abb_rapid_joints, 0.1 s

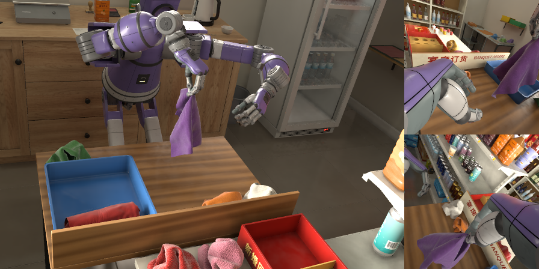R joints 141 22 -73 72 91 -82 14, 599 -13 353, 0 0 -100, 77 64 0, 0, tips 12 41 125, 18 51 126, 4 46 125, -13 47 122. L joints 122 69 -83 94 131 -51 14, 551 200 222, -20 -74 -64, -96 26 0, 35, tips 15 -22 124, 21 -72 125, 4 -72 125, -13 -73 122. Torso joints 339. Base. Camera 1686 -533 927, -75 40 -52, 38 91 16
T_ROB_R: MoveAbsJ [141.3,21.9,-72.5,72.1,91.0,-82.2,14.2], vmax, fine, tool0;
T_ROB_R: g_MoveTo 0.0;
T_ROB_R: Set_thumb [12.2,40.7,124.9];
T_ROB_R: Set_index [18.3,51.3,125.8];
T_ROB_R: Set_middle [4.1,46.2,125.1];
T_ROB_R: Set_ring [-12.6,47.2,121.9];
T_ROB_L: MoveAbsJ [122.0,69.1,-83.3,93.9,130.9,-50.6,13.9], vmax, fine, tool0;
T_ROB_L: g_MoveTo 34.8;
T_ROB_L: Set_thumb [14.8,-22.0,124.3];
T_ROB_L: Set_index [20.8,-71.7,125.3];
T_ROB_L: Set_middle [4.1,-72.0,125.2];
T_ROB_L: Set_ring [-12.7,-72.6,121.8];
Set_torso [338.6];
Set_base [0.0,0.0,0.0];

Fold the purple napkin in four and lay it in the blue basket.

T_ROB_R: Set_thumb [17.4,63.5,115.9];
T_ROB_R: Set_index [19.4,35.8,119.4];
T_ROB_R: Set_middle [4.6,40.8,122.2];
T_ROB_R: Set_ring [-12.6,47.7,121.8];
T_ROB_L: MoveAbsJ [120.7,69.1,-83.3,94.5,131.3,-48.4,14.0], vmax, fine, tool0;
T_ROB_L: g_MoveTo 35.1;
T_ROB_L: Set_thumb [14.9,-21.8,124.3];
T_ROB_L: Set_index [20.8,-71.8,125.2];
T_ROB_L: Set_middle [4.2,-72.0,125.1];
T_ROB_L: Set_ring [-12.6,-72.6,121.8];
Set_base [-0.1,0.1,0.0];
